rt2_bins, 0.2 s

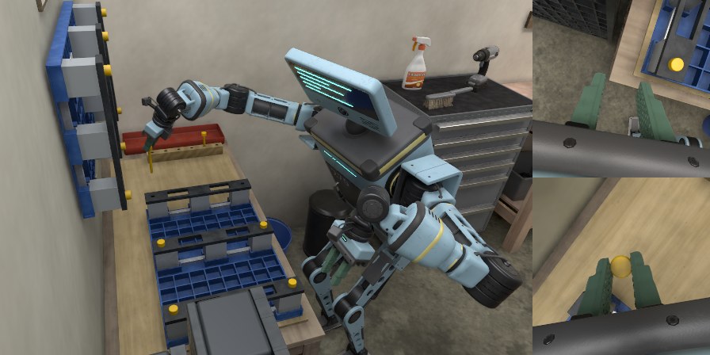R 683 -402 240, 32 -37 -87, -77 -64 -1, 20. L 457 350 229, 37 -3 -93, -10 -100 0, 33. Base. Camera 965 873 974, -42 -71 -56, -88 48 5

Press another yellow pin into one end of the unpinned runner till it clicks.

0 137 163 129 128 128 128 255 128 128 128 128 128 128 178 128 128 128
